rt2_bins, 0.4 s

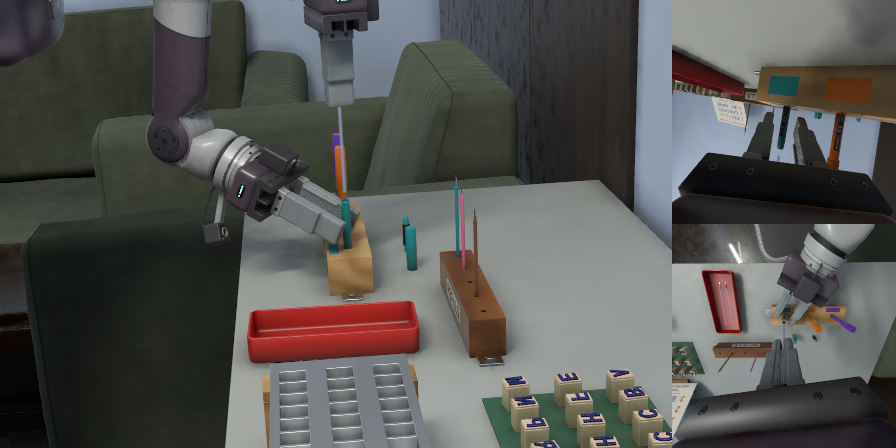R 436 -104 223, 0 0 -100, 0 100 0, 3. L 428 -99 73, 71 -55 -43, 61 79 0, 30. Base. Camera 165 -1286 466, 20 93 -31, 97 -23 -6

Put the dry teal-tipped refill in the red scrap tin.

0 128 128 131 128 128 128 255 105 146 141 128 128 128 174 128 128 128
